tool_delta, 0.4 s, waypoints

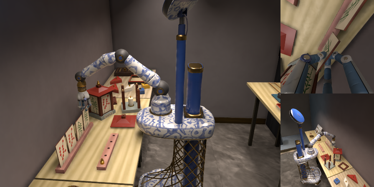R -430 749 1521, -1 100 -1, -99 -1 12, 0, tips 0 -10 145, 5 5 145, -5 5 145. Base. Camera 920, -1 39 92, 100 3 0

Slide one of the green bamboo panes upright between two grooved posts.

R501500422500500500536t500528480i468481468m530481469 B500500500
